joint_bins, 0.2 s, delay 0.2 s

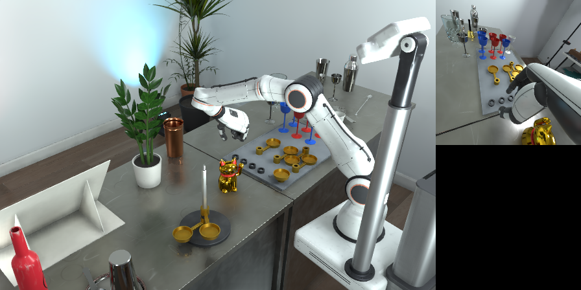R joints -17 39 75 -70 104 119, 705 25 157, 29 -16 -94, -48 -88 0, 26, tips 22 33 177, 22 99 178, 9 61 105, -14 57 94, -30 55 85. Torso joints 585. Base. Camera -532 1072 1115, 67 -52 -53, -61 -79 0

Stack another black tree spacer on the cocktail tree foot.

133 146 112 130 132 128 48 128 128 128 128 128 128 128 128 128 128 128 128 128 128 128 128 128 128 128
